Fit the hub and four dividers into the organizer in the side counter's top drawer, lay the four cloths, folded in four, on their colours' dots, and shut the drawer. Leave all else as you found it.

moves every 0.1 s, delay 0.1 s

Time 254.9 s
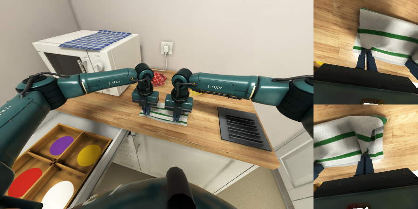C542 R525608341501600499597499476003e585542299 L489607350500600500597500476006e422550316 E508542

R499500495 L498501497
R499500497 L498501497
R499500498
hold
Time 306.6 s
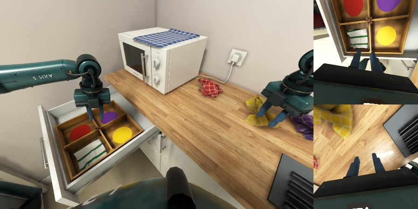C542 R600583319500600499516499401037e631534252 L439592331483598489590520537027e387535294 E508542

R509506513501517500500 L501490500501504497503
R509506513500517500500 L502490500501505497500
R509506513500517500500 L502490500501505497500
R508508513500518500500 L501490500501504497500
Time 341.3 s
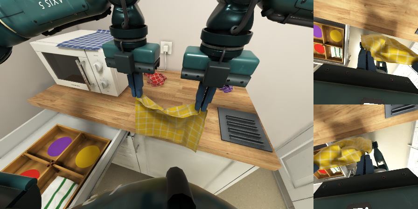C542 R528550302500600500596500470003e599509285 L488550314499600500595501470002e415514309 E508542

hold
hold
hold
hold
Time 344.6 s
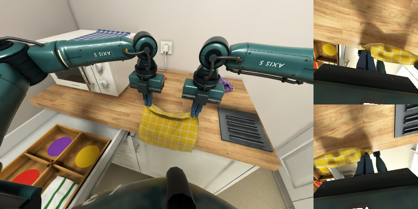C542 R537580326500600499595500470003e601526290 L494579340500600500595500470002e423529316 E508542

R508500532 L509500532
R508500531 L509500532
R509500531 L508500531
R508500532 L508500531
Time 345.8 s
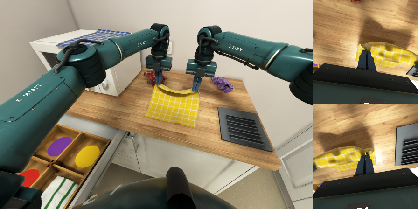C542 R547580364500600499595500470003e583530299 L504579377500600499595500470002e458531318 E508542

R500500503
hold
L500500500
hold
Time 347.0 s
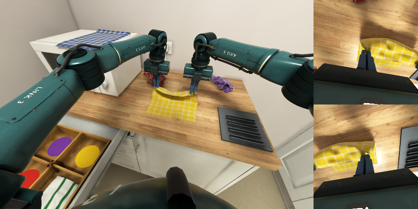C542 R545586364500600500596500471003e583532300 L502585377500600500596500471002e453534320 E508542

R495516482e513502495 L495515482
R494515482 L495516481
R495515482 L495516481
R495516482 L495515483
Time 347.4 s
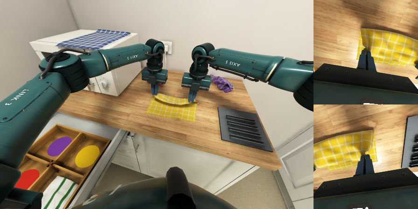C542 R542593355500600500596500471003e590534297 L499592368500600500596500471002e439537320 E508542

R495516482 L495516483
R494516482 L494516482
R495515483 L494515483
R495516483 L495516483
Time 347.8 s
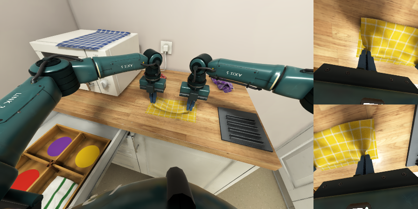C542 R540600348500600500596500471003e593537295 L497599361500600500596500471002e433540319 E508542

R495516484 L496516483e488502498
R496513487e503505499 L497513487e491502498
R498509491 L497509492
R499505495 L499505495
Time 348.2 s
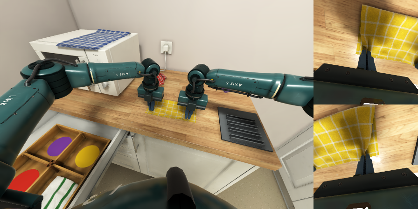C542 R538605342500600500596500471003e595539295 L495605355500600500596500471002e429542319 E508542

L499502498
hold
hold
R501502501500499500500 L500502497500499500500
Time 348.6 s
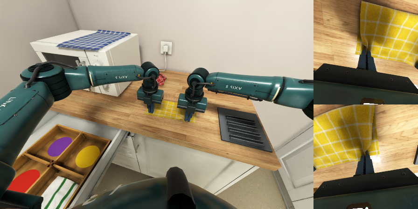C542 R538607341500600500596500471003e595540295 L495606354500600500596500471002e428543318 E508542

R502504502500498500500 L499504494500498500500
R502504502
hold
hold
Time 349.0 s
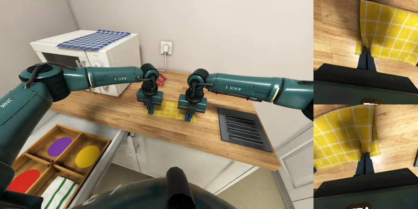C542 R538608341500600500596500473003e595541294 L494607352500600500596500473002e427543318 E508542

hold
R502500499500500500511 L498501500500500500511
R505500498500500500519 L495501501500500500519
R506500498 L494500501
R505500499500500500517 L495499501500500500514
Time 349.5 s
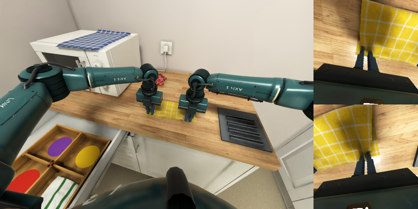C542 R539608341500600500596500473013e596541294 L493608352500600500596500473016e427543318 E508542

R504500499 L496500501
R505500499 L495500502
R507500498 L493500502
R509500498 L490500503
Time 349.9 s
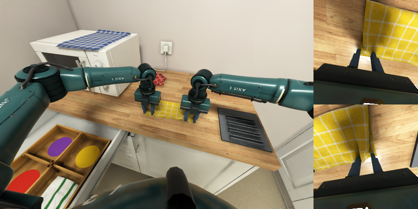C542 R542608340500600500596500473030e599541293 L491608353500600500596500473030e424543317 E508542

R511500497 L489500503
R512500497 L488500503
R512500497 L488500503
R511499497 L489499503
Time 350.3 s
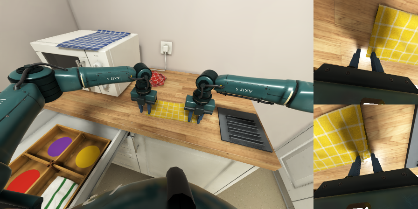C542 R546608339500600500596500473030e602541291 L487608354500600500596500473030e422543317 E508542

R510494498 L490494502
R508487498 L493487502
R505476499 L495476501
R503469499 L497469501
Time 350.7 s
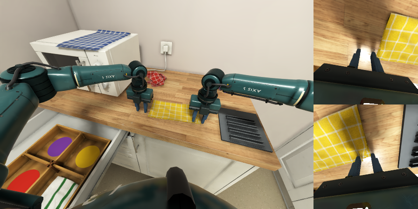C542 R550604338500600500596500473030e605538288 L483604355500600500596500473030e418541315 E508542

R501478499 L499478500
R500492500 L500492500
hold
R500500500
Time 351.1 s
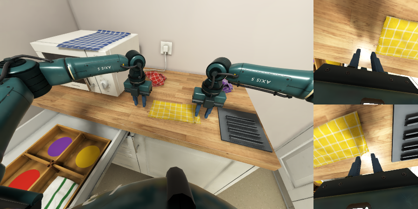C542 R551597338500600500596500473030e606536288 L482596355500600500596500473030e418538315 E508542

R501499499 L501500500500500500505
R507495495 L507500500
R514490489500500500503 L514501501500499500513
R522485483 L521501501500498500500
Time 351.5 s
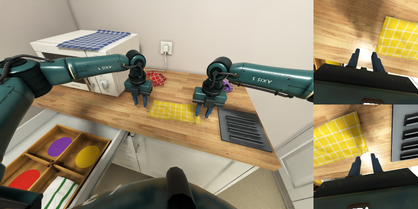C542 R553596336500600500596500473030e609535285 L484596355500600500596500473039e420538316 E508542

R528481478 L527501501500497500513
R531478477 L529501501500497500500
R530479477500500500503 L529501501501498500512
R528480475 L529501501501498500500
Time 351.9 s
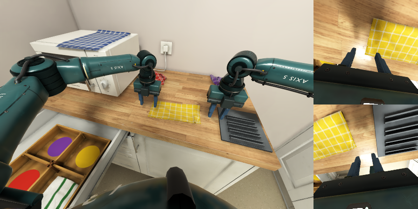C542 R563588329500600500596500473033e617532277 L493597356500600500597500476057e428539318 E508542

R527482473499501499500e520493469 L529501501500498500513
R524485469499502500500e519495467 L529501501500497500500
R521489464499503500500e518499465 L529502501500497499508
R519490462500504500500 L529504501
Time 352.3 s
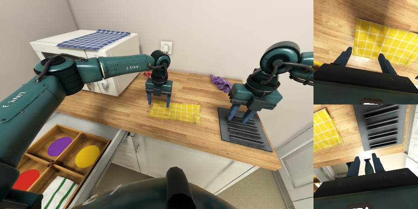C542 R574580317500600500596500471036e626530263 L506597356500600500598500480078e440539320 E508542

R519491462500504499500 L528506500500500500504
R519491462499504500500 L528508500501500500500
R518491463499504500500 L526508500
R515493471 L521507500
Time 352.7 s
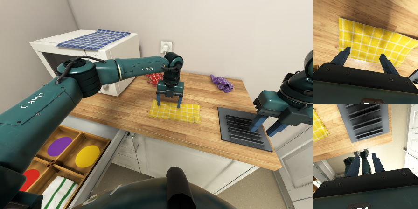C542 R583576299500600500594500465036e634532242 L519600356500600500598500481087e454541320 E508542

R510495480499502500500 L514505500500500500500
R505498490 L507503501
L502501501500500500503
hold
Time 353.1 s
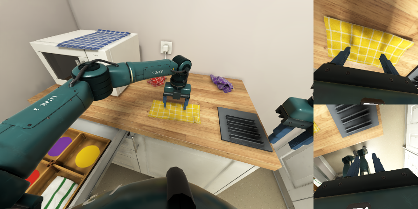C542 R587574291500600500593500463036e635534236 L525601356500600500598500481087e459542319 E508542

hold
hold
hold
L500503500
L501510500
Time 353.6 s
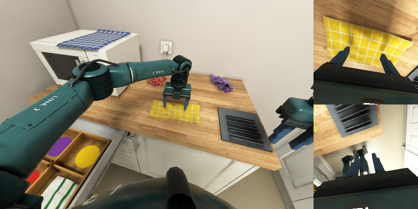C542 R587574291500600500593500463036e635534236 L525602356500600500598500481090e459542319 E508542

L502515500
L502516501
L502514501
L501509500
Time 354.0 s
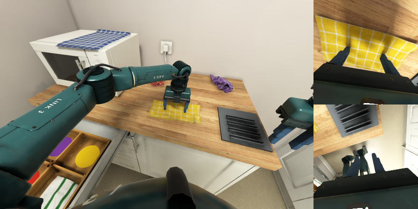C542 R587574291500600500593500463036e635534236 L525608357500600500598500482090e460545318 E508542

L500505499
hold
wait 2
L500505499500500501494
L500504499
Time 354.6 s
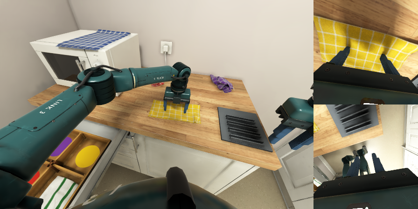C542 R587574291500600500593500463036e635534236 L526608357501600501598499482090e460545319 E508542

hold
hold
L499504500500500501495
hold
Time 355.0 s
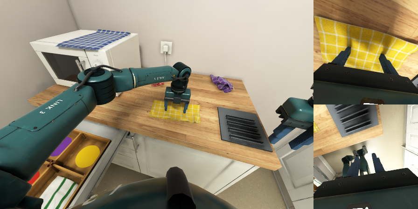C542 R587574291500600500593500463036e635534236 L526608357501600501598499482085e460545319 E508542

hold
hold
L499504500499500501495
hold
hold
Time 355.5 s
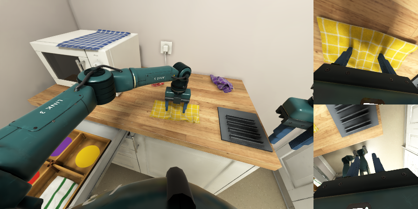C542 R587574291500600500593500463036e635534236 L526608357501600500598499482075e461545319 E508542

hold
L499505500500500500494
hold
L499504500
